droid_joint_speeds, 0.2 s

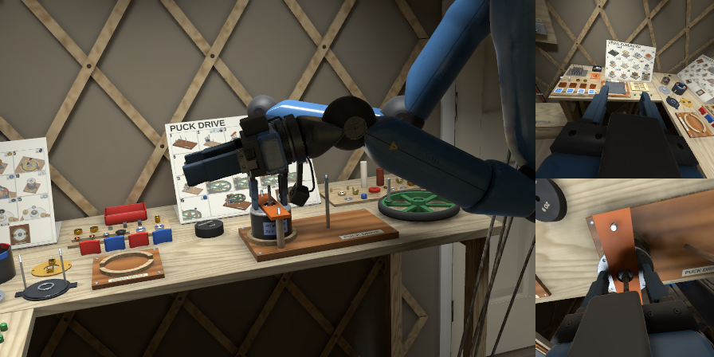R joints -5 26 75 0 -101 61, 586 -167 109, 0 0 -100, -82 -57 0, 62. L joints 25 -17 137 0 -42 0, 482 403 344, 89 41 -20, 42 -91 0, 56. Torso joints 796. Base. Camera 118 1093 531, 34 -91 -26, -94 -33 -7

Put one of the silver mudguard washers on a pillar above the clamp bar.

[-0.01, 0.03, 0.30, 0.00, -0.33, 0.01, 0.68, 0.00, 0.00, 0.00, 0.00, 0.00, 0.00, 0.40, 0.000, 0.000, 0.000, 0.00]
